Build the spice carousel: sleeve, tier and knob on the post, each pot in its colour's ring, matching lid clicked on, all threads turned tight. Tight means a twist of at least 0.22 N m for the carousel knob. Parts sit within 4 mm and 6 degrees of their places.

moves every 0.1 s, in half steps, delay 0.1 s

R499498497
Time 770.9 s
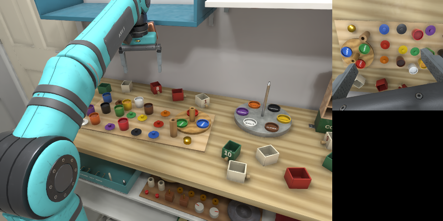C534 R478587436500600500400500507110

R502496496506504501500
R507492494514512497500
R514488493525520498500
R519486491533524495500
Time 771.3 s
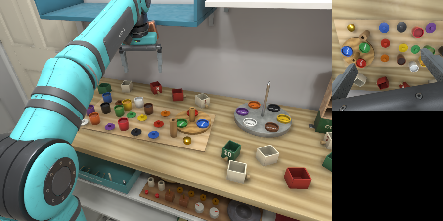C534 R479586436501600506401500512110

R524484491537528494500
R526482490539530491500
R526482490540532489500
R526482490539532486500
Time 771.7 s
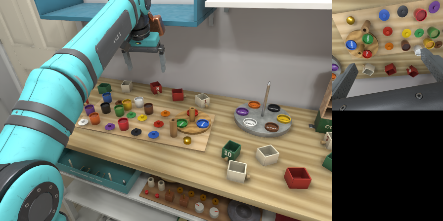C534 R483584435507597525404500527110

R527482488539530486500
R530480487538530484500
R530480487538530484500
R531480485537530481500
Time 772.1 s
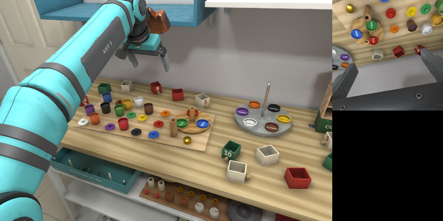C534 R487581433520589542410500543110

R531480485535532480500
R531478485536532478500
R531478485534532478500
R531478483533530475500
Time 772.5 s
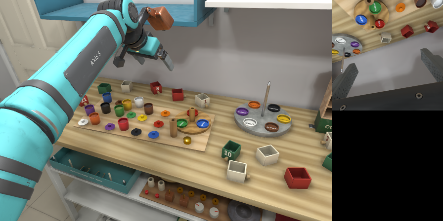C534 R492578431538576552419500558110

R532476481531530474500
R532478481530530471500
R532476481530532471500
R530476480528532471500
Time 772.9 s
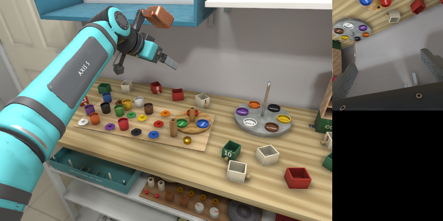C534 R498575428557561556430500571110

R528478480526530470500
R526478481523526471500
R518482484517520477500
R511486490
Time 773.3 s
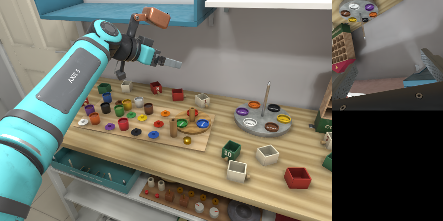C534 R502572426573544553441500581110

hold
hold
hold
hold
hold
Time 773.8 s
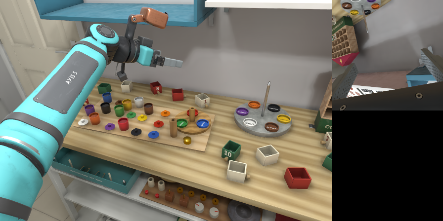C534 R503571425575541552443500582110

hold
R501498494
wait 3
R499498497
hold
hold
R499508497496504509460
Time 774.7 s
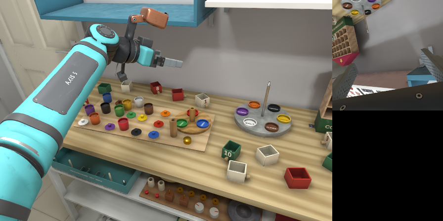C534 R503571425575541552443500582110

R502520496490510518460
R503534497484516526460
R505544498482520531470
R503548499480522537500
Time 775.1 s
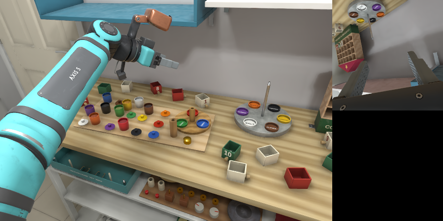C534 R503576425573552543449500586056

R500550500479522539500
R499550497480522541500
R499550497481522540500
R499550497483522540500
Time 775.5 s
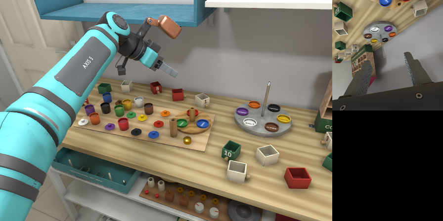C534 R503584425564571528460499592056

R498548499484522541500
R500548500485524544500
R497546501485524544500
R497548501488524543500
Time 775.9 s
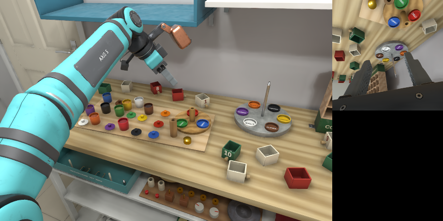C534 R503592425549586515472499596056

R496546500488522543500
R496546500490522544500
R495544502492522544500
R494544504494522545500
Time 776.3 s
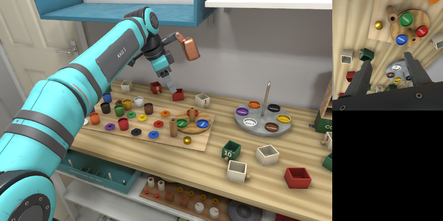C534 R503600426528596505484500599056

R496544505494522543500
R496542505496522544500
R496542505498522545500
R496540505500524546500
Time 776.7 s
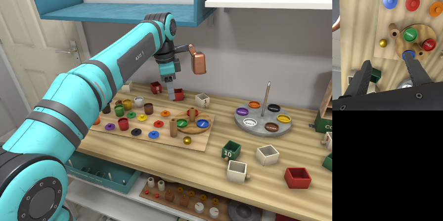C534 R502607427504600500496500600056

R494540504501524544500
R494540508502524545500
R494538508502522545500
R494538508504522545500
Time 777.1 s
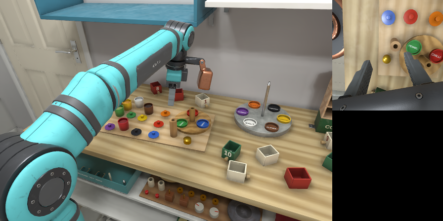C534 R501614428480598502509500600056

R496538509505522544500
R496536509508522543500
R496536509510524543500
R495534511511524544500
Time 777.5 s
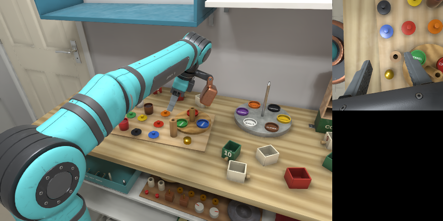C534 R501620430458590509521500598056

R495536511512522542500
R497538512512522542500
R497542512513522540500
R498544510512518533500
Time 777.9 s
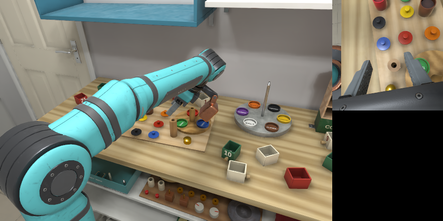C534 R500627432440577521533500594056

R499542506509514524500
R498530504
hold
hold
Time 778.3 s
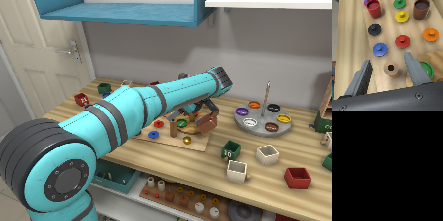C534 R500632433434570527539500592056

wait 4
R496498498
hold
hold
R496510500
R496522500
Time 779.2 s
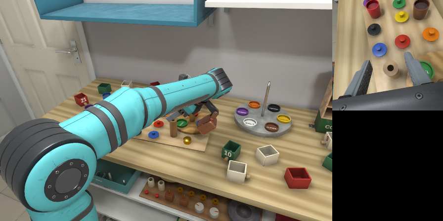C534 R500633433434570528539500592056

R496542500
R498552499
R499550497
R499540497
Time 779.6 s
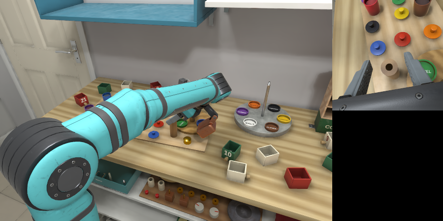C534 R500639434434570528539500592056

R499524497
hold
hold
R496500498500500500460
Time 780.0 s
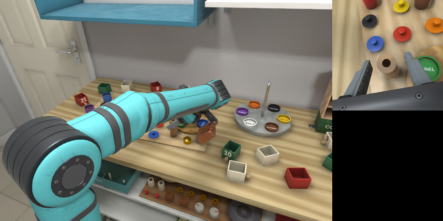C534 R500644433434570528539500592056

R496498498500500500460
R496498498502500501460
hold
hold
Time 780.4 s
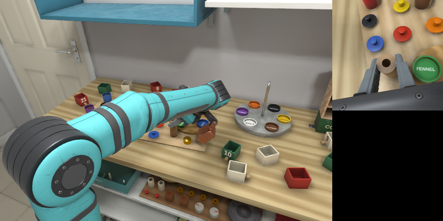C534 R500644433434569528539500592027

hold
R499480497
R501460498
R508422501500504500500
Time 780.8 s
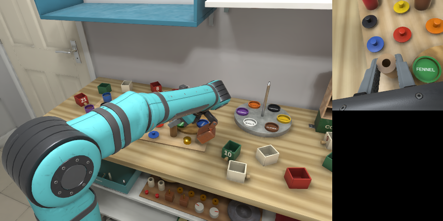C534 R500642433433569528539500592027

R520394504500510500500
R545380511500520500500
R569386517500532500500
R590408524500542500500
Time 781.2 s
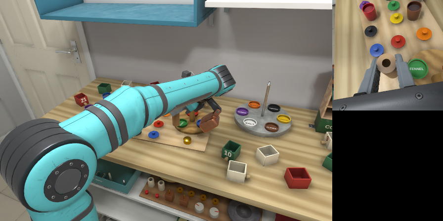C534 R506625435436570534547500588027

R604430527500548500500
R612446529500550500500
R616454529502552501500
R616458529502552501500
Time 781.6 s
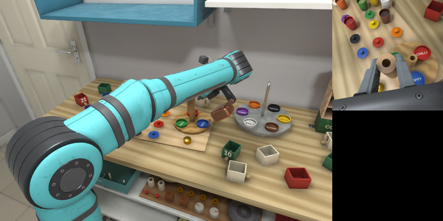C534 R523616440447570548568501573027

R617458527501552498500
R617458527501554498500
R619458527501554498500
R619458527501554498500
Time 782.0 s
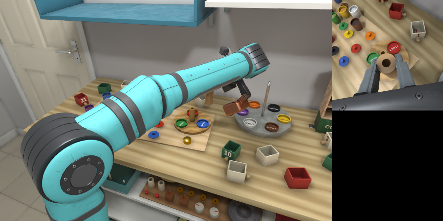C534 R542610444463570561586501551027

R620458526501554498500
R620460526500552500500
R620460524502552501500
R620460524503552499500
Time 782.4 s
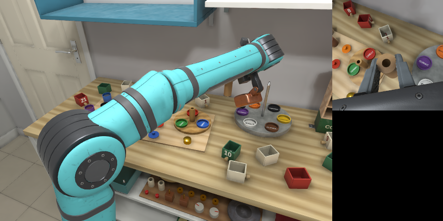C534 R561604449481570569597501525027

R620462524501554498500
R619464523501554498500
R621464522501554498500
R621466522501554498500
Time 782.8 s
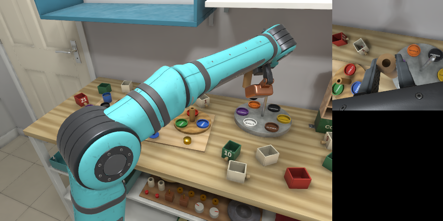C534 R580598452502570572600501497027

R618468520501552498500
R599480517501544498500
R575490513501534498500
R545496506
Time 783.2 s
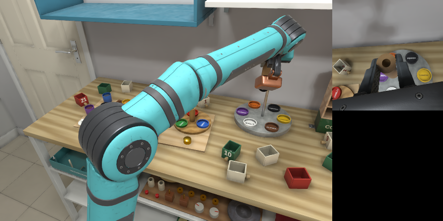C534 R597595456520570569596500472027

hold
hold
hold
hold
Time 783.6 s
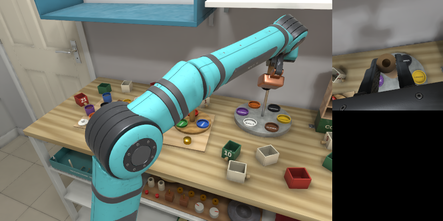C534 R600595456523570568595500468027

R499506497
R497514497
R497522497
R497524497
R499524497
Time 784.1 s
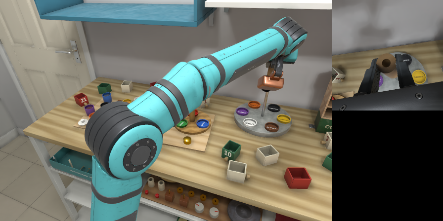C534 R600598456523570568595500468027

R499526497
R497538497
R496554498
R498574499500502500500
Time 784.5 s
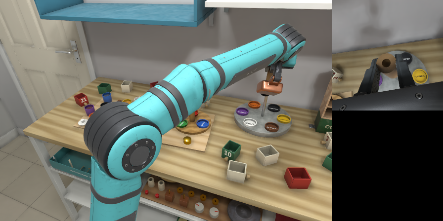C534 R600603456523570568595500468027

R498588499
R497596497
R496600498500500500500
R496602498
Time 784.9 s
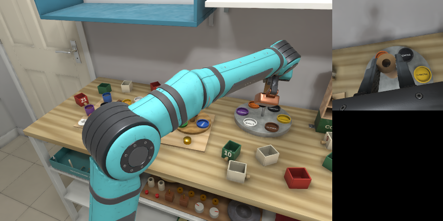C534 R600617456523570568595500467027

R496600498
R499590497
R497576497
R497556497
